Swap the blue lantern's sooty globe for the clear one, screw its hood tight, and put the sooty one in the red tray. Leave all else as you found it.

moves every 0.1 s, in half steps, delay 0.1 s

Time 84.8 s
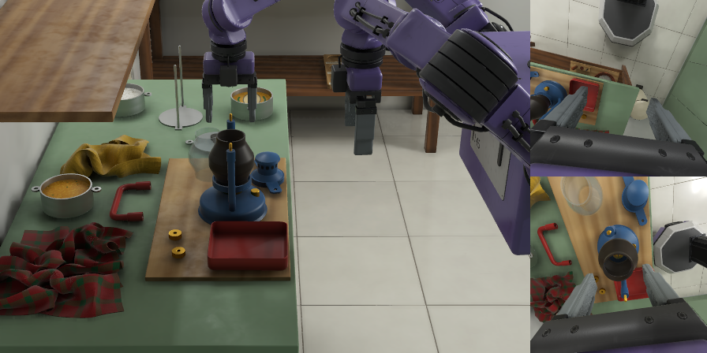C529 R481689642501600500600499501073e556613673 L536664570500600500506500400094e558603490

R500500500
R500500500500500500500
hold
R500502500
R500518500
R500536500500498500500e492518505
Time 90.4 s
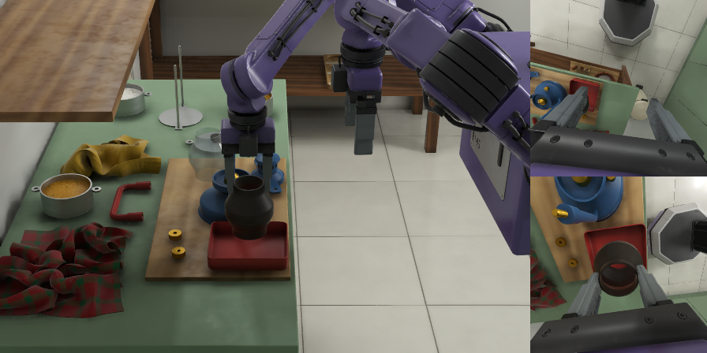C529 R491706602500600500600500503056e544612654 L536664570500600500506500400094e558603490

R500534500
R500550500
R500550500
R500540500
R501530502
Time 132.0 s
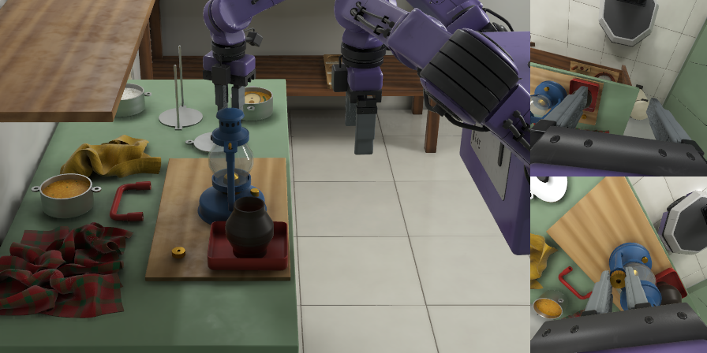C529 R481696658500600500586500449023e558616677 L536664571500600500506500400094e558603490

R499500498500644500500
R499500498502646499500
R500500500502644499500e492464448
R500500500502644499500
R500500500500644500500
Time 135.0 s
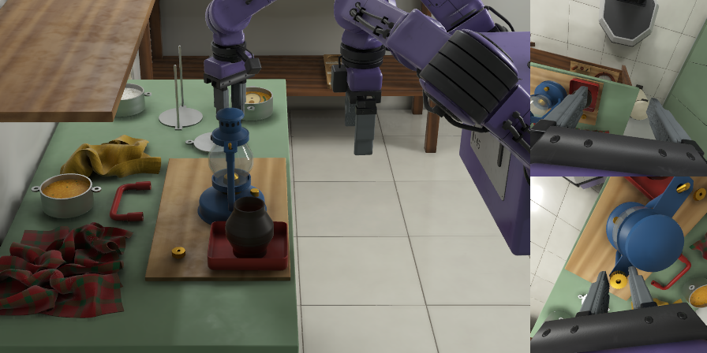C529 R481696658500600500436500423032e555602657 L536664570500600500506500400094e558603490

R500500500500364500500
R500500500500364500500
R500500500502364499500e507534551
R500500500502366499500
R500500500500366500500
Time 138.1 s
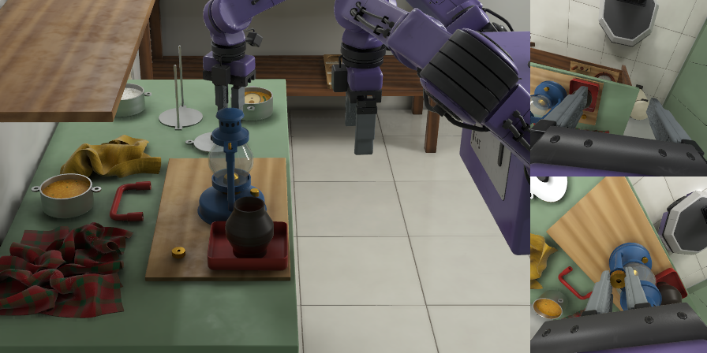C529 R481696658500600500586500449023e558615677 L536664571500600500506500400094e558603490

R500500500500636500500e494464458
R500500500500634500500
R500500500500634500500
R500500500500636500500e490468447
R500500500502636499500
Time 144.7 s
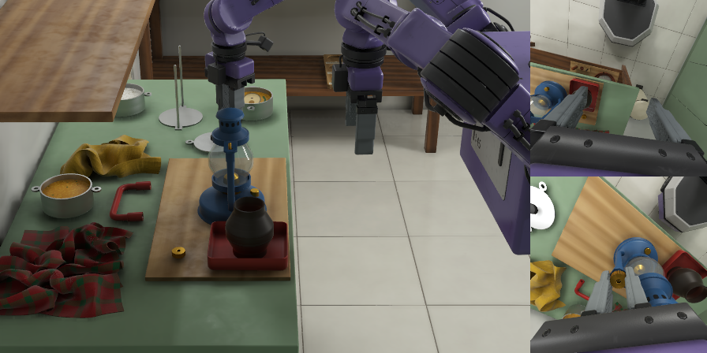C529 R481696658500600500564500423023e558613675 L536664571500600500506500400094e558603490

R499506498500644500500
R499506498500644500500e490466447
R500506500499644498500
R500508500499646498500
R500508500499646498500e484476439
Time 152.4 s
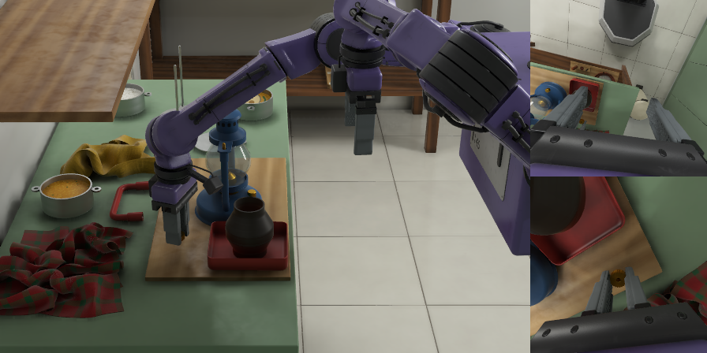C529 R457730600500600500472500404023e530639621 L536664570500600500506500400094e558603490

R539426498502366499500e517426548
R552434500502366499500
R560442504502366499500
R560444511499366498500
R556442521501366497500
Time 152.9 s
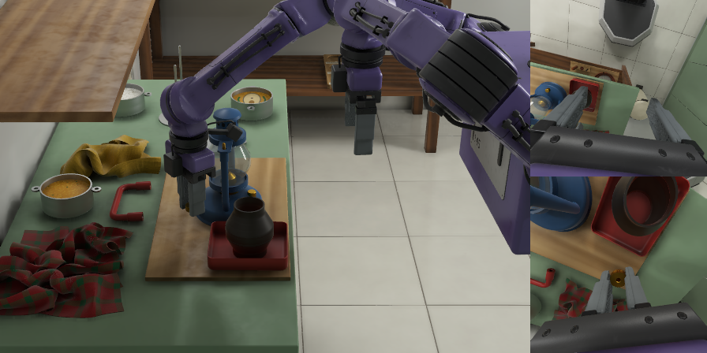C529 R466714600499600500567501426023e534623632 L536664570500600500506500400094e558603490

R550440529501368497500
R546440537502368499500e530478587
R538440544500366500500
R530438550500366500500
R521440555501366497500
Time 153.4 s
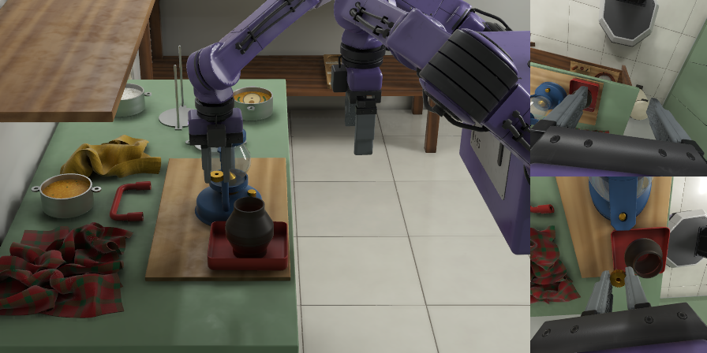C529 R477701606499600500598501521023e541615650 L536664570500600500506500400094e558603490

R515442560502368499500
R505446563502368499500e523526569
R499450565500370500500e520532563
R495458558502386499500e514530548
R494468547502408499500
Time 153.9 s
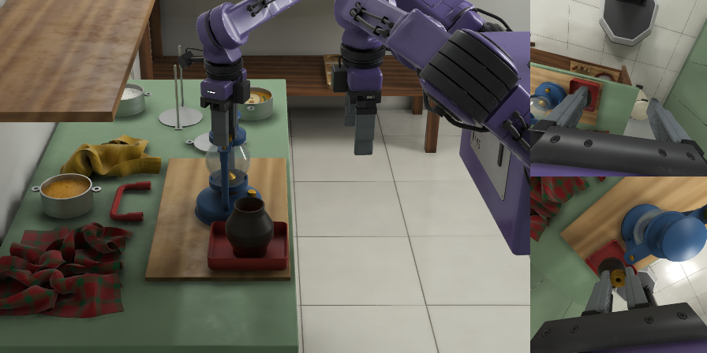C529 R480688619499600500533500595023e547618667 L536664570500600500506500400094e558603490

R496480527502444499500
R499490510500474500500
hold
hold
R500500500
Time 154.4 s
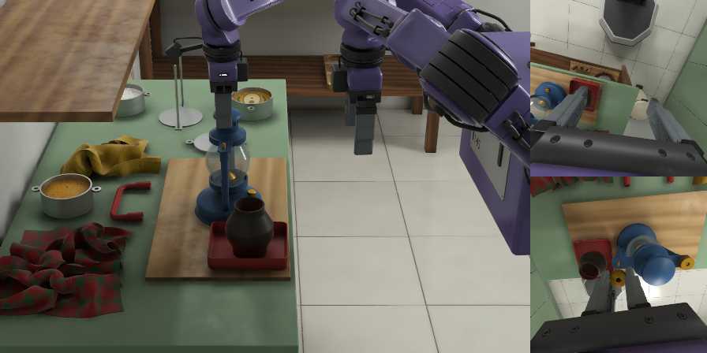C529 R479683625500600500490500600023e549621671 L536664570500600500506500400094e558603490

R500504500
R497526499
R497548499
R497554499
R500546500
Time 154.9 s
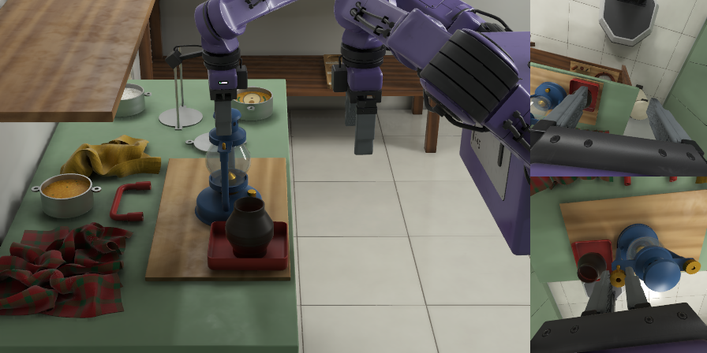C529 R478688625500600500490500600023e548622671 L536664570500600500506500400094e558603490

R500534500
R502526499
R500516500
hold
hold
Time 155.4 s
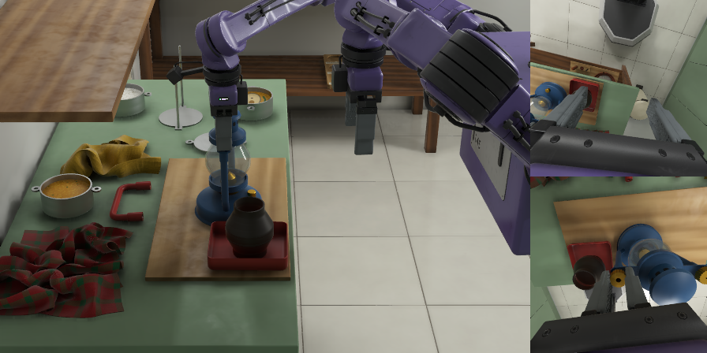C529 R479695625500600500490500600023e547625672 L536664570500600500506500400094e558603490

R498502501500548500500
R498502501500598500500e501480487
R498502501500636500500
R498502501500644500500
R498502501500646500500
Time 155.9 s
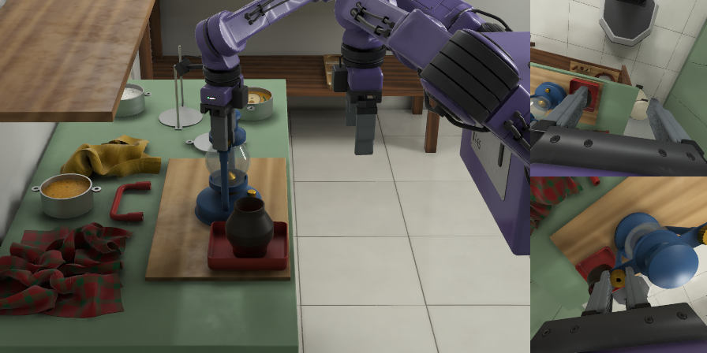C529 R479695625500600500547500588023e547622670 L536664570500600500506500400094e558603490

R498502501500646500500e505462471
R498502501500646500500
R499502503500644500500
R499502503500644500500
R501502502500644500500e506464458
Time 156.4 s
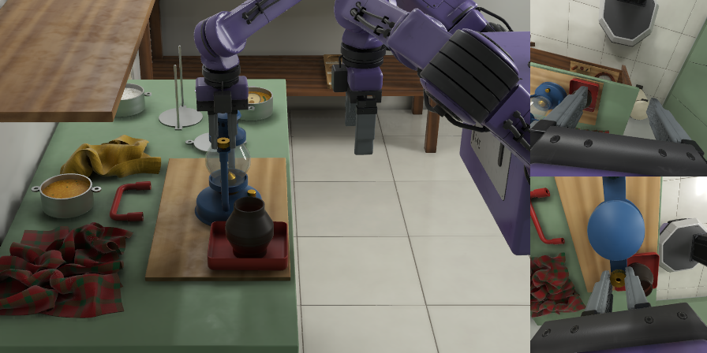C529 R478695625500600500600500496023e548613663 L536664570500600500506500400094e558603490

R501502502500644500500
R501502502500644500500
R501502502500644500500
R501502502500644500500e505470442
R501502502500644500500
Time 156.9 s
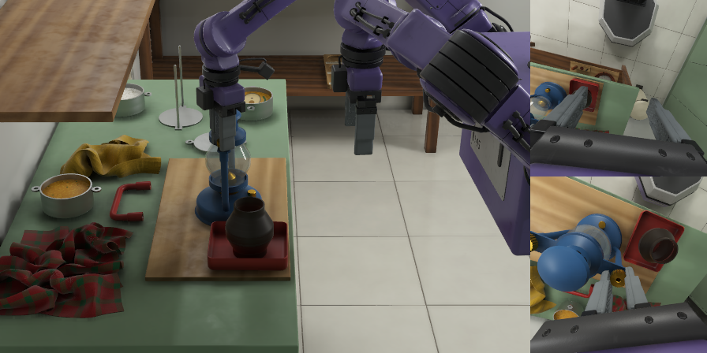C529 R478695625500600500540500408023e550605652 L536664570500600500506500400094e558603490

R501502502500646500500
R501502502500646500500
R500502500500644500500e503486438
R502502499500644500500
R502502499499644498500
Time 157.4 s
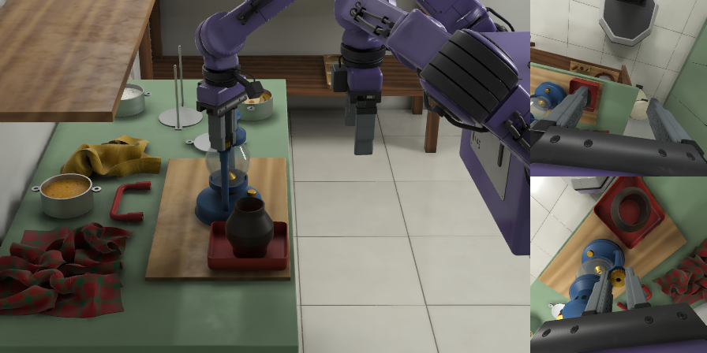C529 R478695625500600500435500424023e551600637 L536664570500600500506500400094e558603490

R500502500499644498500
R500502500500644500500
R500502500500644500500
R500502500500636500500
R500502500500594500500
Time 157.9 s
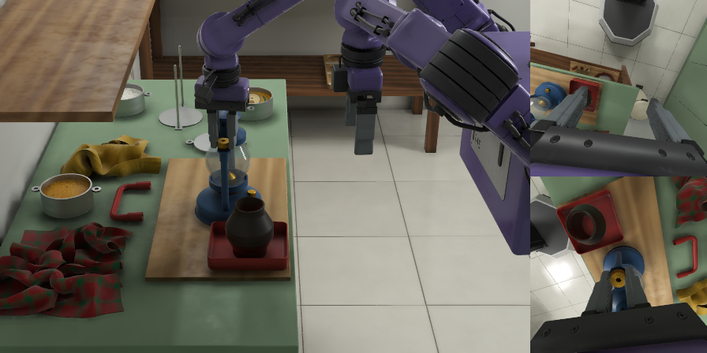C529 R478695625500600499403500526023e552599624 L536664570500600500506500400094e558603490

R500502500502548499500
hold
hold
hold
R500502500500498500510
hold
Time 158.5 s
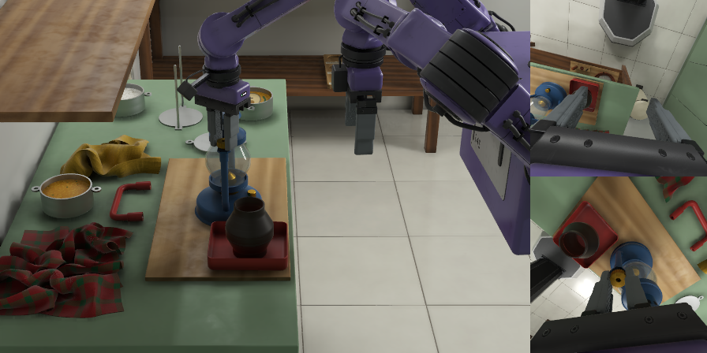C529 R479695625500600500416500555023e552600619 L536664570500600500506500400094e558603490

hold
hold
R500498500500492500500
R500500500500450500500
R500500500500404500500
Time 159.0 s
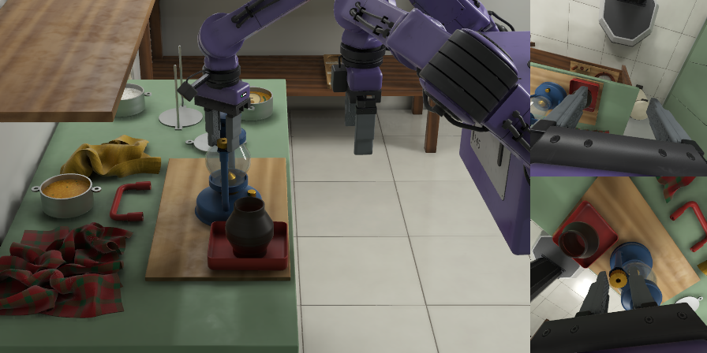C529 R478695625500600500415500553033e552600619 L536664570500600500506500400094e558603490

R500500500500370500500e498494559
R500500500500358500500
R500500500500356500500
R500498500500356500500
R500498500500356500500
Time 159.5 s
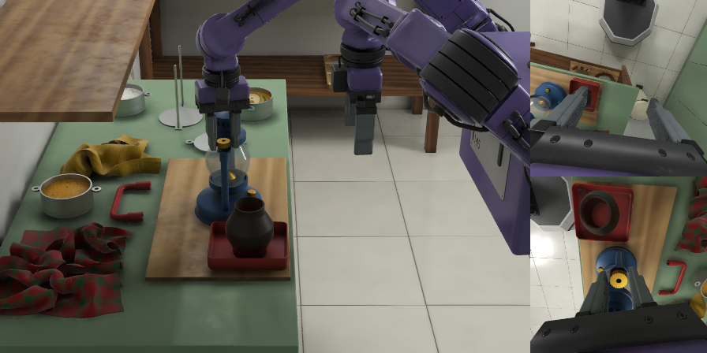C529 R478696625500600500406500465033e551599630 L536664571500600500506500400094e558603490

R500500500500356500500
R500500500500356500500e494516568
R500500500500356500500
R500500500500356500500
R500500500500356500500
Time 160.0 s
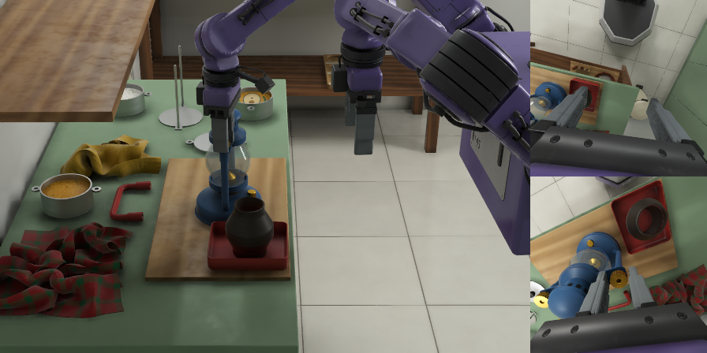C529 R478695625500600500490500400033e550602644 L536664570500600500506500400094e558603490

R500500500500356500500
R500500500500356500500e493536559
R500500500500356500500
R500500500500356500500
R500500500500356500500
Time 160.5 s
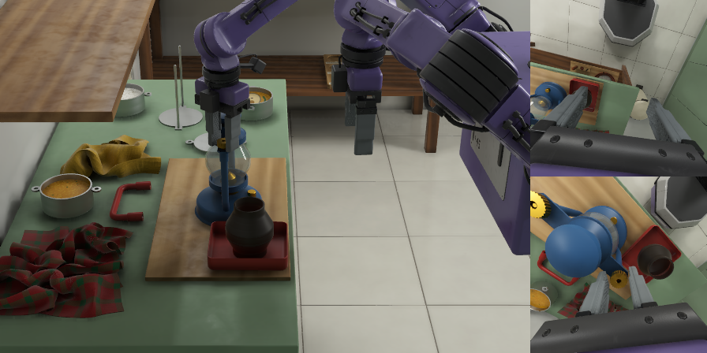C529 R478695625500600500585500448033e549608657 L536664570500600500506500400094e558603490

R500500500500356500500
R500500500500356500500e496544541
R500500500500356500500
R500500500500356500500
R500500500500364500500
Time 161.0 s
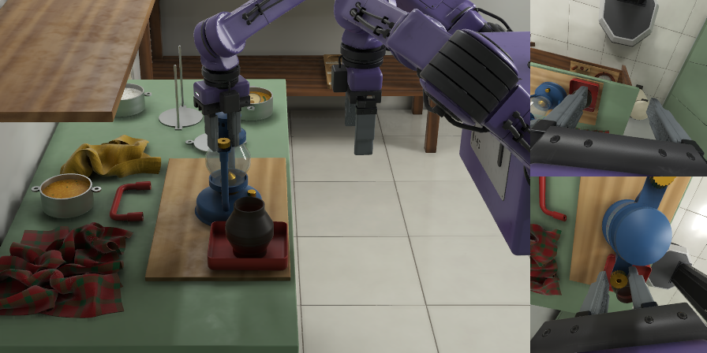C529 R478695625500600500584500554033e548617666 L536664570500600500506500400094e558603490

R502500499500404500500
R502500499500452500467
hold
hold
hold
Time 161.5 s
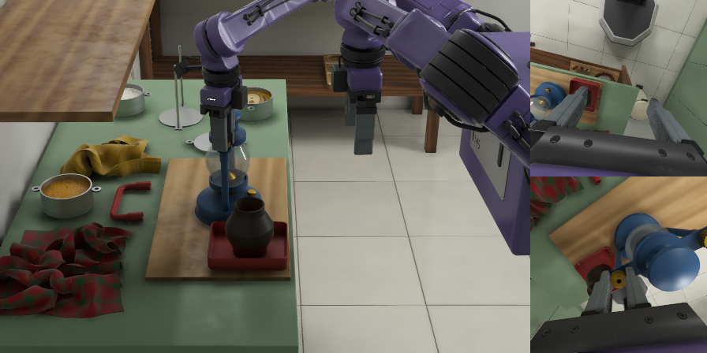C529 R478695625500600500534500594023e547622669 L536664570500600500506500400094e558603490

R500500500500510500500
R500500500500550500500e502492496
R500500500500598500500
R500500500500630500500
R500500500500642500500e506462472
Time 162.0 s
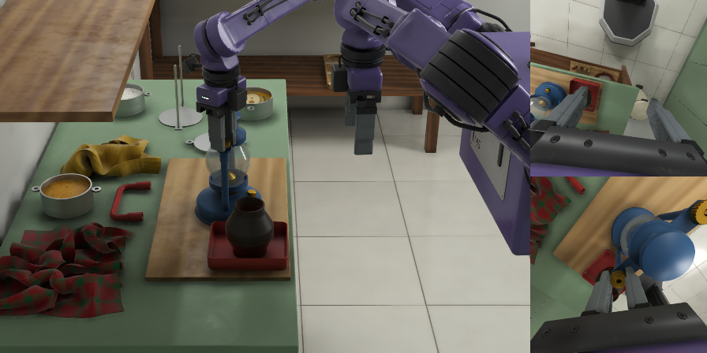C529 R478695625500600500566500575023e547620669 L536664571500600500506500400094e558603490

R500500500500644500500
R500500500500646500500
R500500500500644500500
R500500500500644500500e506462458
R500500500500644500500
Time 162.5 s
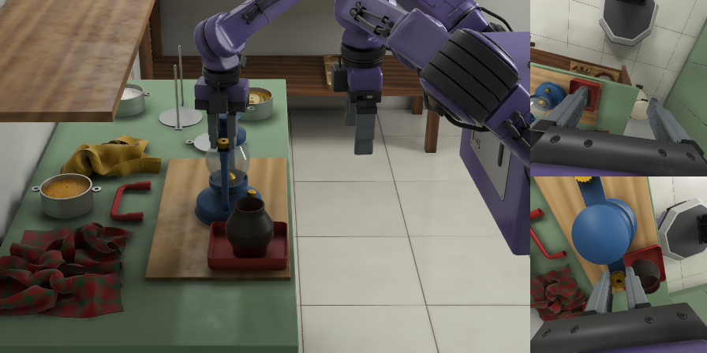C529 R479695625500600500597500474023e549611661 L536664571500600500506500400094e558603490

R500500500500646500500
R500500500500646500500
R500500500500644500500e505472445
R498500501502644499500
R498500501500644500500
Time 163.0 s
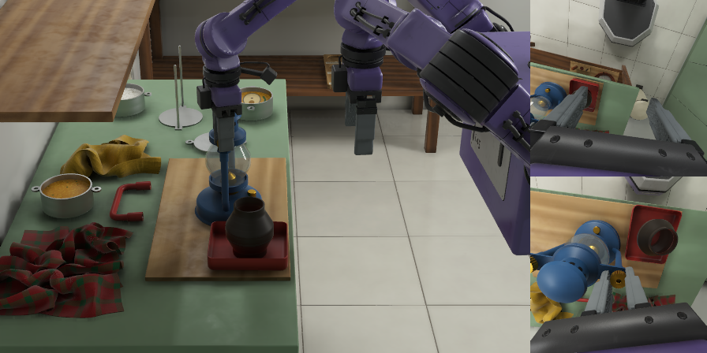C529 R479695625500600500518500402023e550603649 L536664570500600500506500400094e558603490

R498500501500644500500
R500500500500644500500
R500500500500644500500e503490438
R500500500500644500500
R500500500500644500500
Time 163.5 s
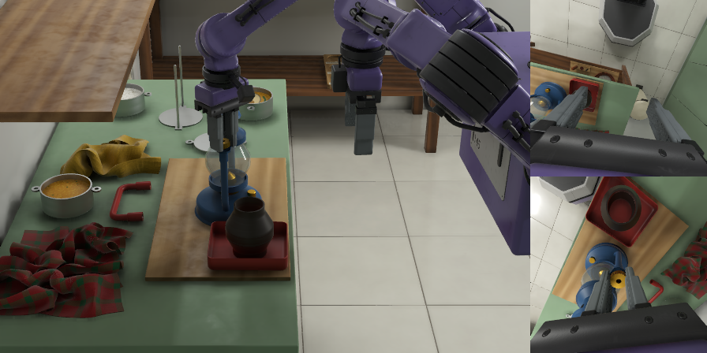C529 R478696625500600500419500441023e551599635 L536664570500600500506500400094e558603490

R501500502500644500500
R501500502500644500500
R501500502500636500500
R501500502500594500500
R501500502500548500500
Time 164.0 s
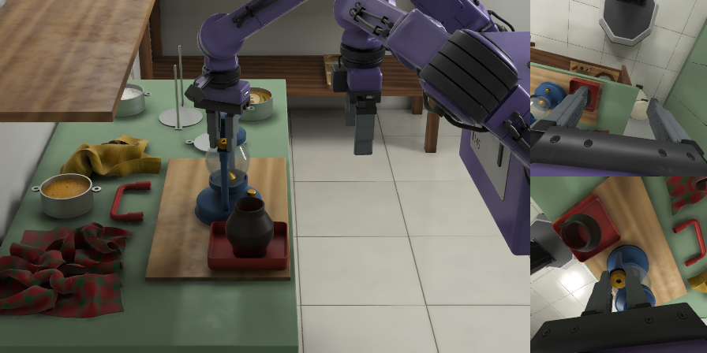C529 R478696625500600500410500544023e552600621 L536664570500600500506500400094e558603490

hold
hold
hold
R501500502500498500510
R501500502500498500509
hold
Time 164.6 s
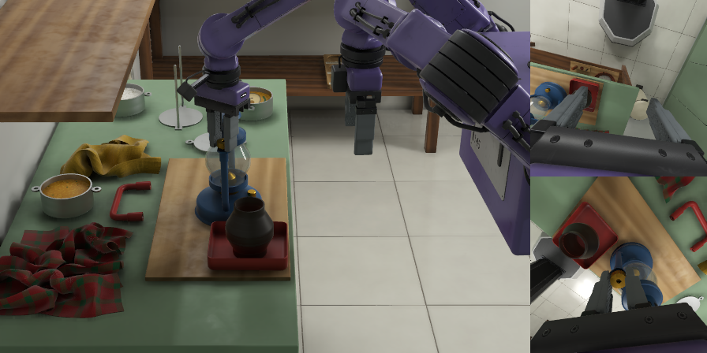C529 R478696625500600500416500554029e552600619 L536664570500600500506500400094e558603490

hold
R499500498500492500500
R499500498500450500500
R500500500500402500500
R501500502500368500500e497494557
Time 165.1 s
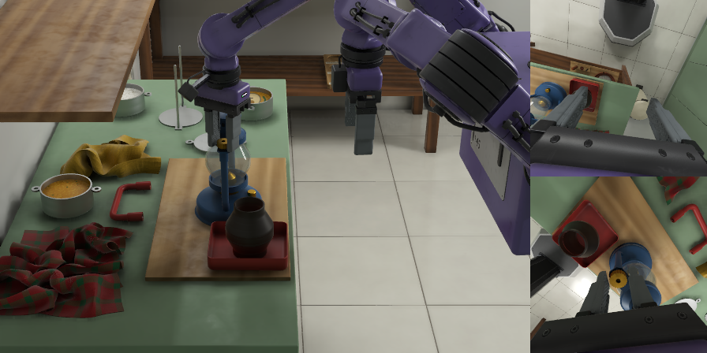C529 R478696625500600500412500547032e552600620 L536664570500600500506500400094e558603490

R500500500500358500500
R500500500500356500500
R500498500500356500500
R500500500500356500500e496508567
R500500500500356500500
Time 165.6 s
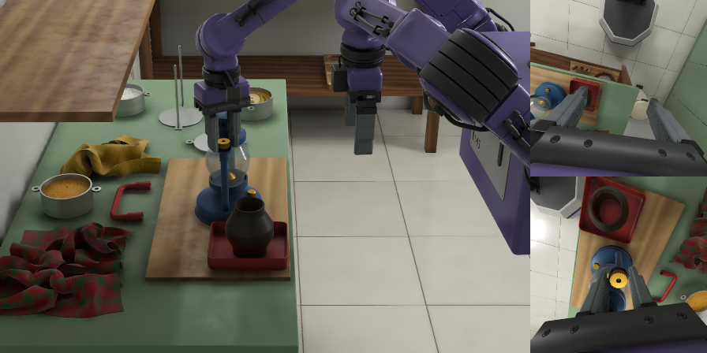C529 R478696625500600500416500445032e551599633 L536664571500600500506500400094e558603490

R500500500500356500500
R500500500500356500500
R500498500500356500500e496524564
R502500499500356500500
R500500500500356500500
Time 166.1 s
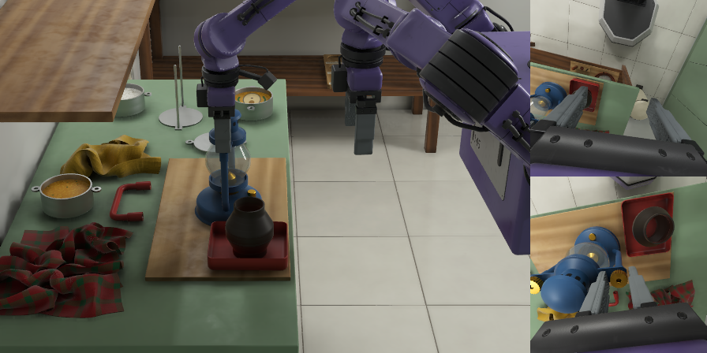C529 R478696625500600500513500401032e550603647 L536664571500600500506500400094e558603490

R500500500500356500500
R500500500500356500500
R500500500500356500500e494540554
R500500500500356500500
R500500500498356501500
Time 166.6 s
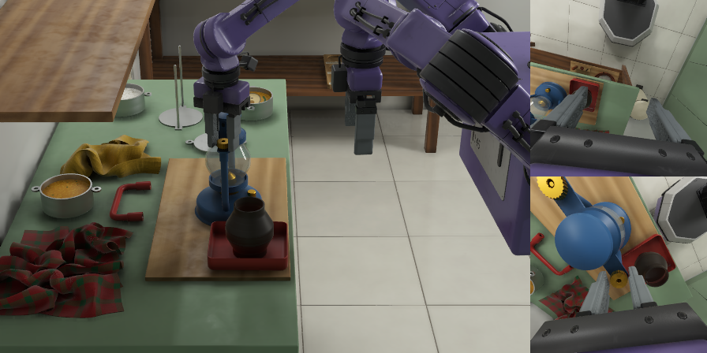C529 R478696625500600500595500469032e549610659 L536664570500600500506500400094e558603490

R500500500498356501500
R502500499500356500500
R500500500501356502500e495542532
R500500500500364500500
R500500500500406500500
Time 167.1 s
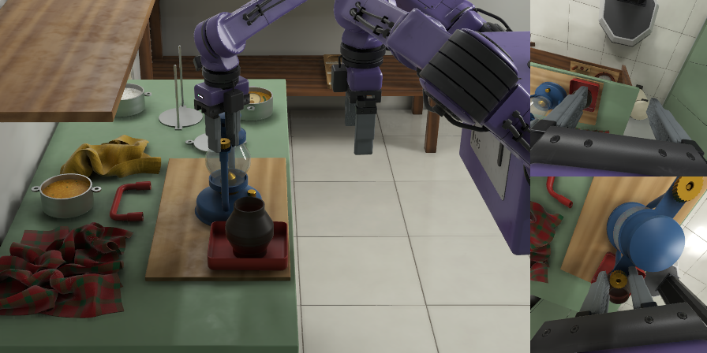C529 R478696625500600500577500564032e547619668 L536664571500600500506500400094e558603490

R500500500500454500467
hold
R502500499500498500500
hold
R502500499500508500500
